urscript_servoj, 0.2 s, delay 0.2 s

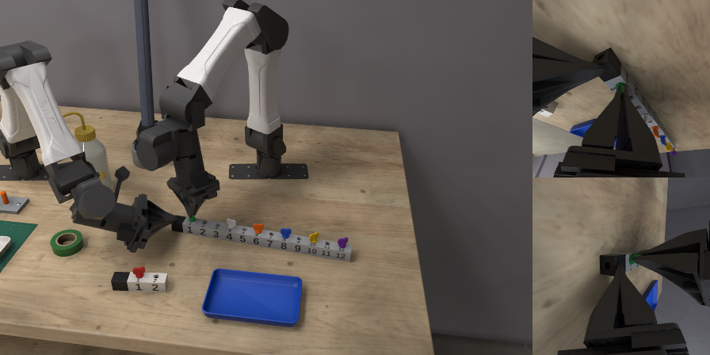R joints 40 29 118 -12 39 52, 280 88 32, -17 88 -45, -8 44 89, 0. L joints 39 2 119 54 104 72, 278 128 43, 22 14 -97, -55 83 0, 2. Camera 1117 256 710, -82 3 -57, 3 100 1
servoj([0.7008, 0.5115, 2.0621, -0.2015, 0.6744, 0.9033]) # right
rq_move(255) # right
servoj([0.6752, 0.0356, 2.0833, 0.9364, 1.8207, 1.2492]) # left
rq_move(247) # left

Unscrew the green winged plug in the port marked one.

servoj([0.6813, 0.0645, 2.0516, 1.0172, 1.8406, 1.5519]) # left
rq_move(255) # left
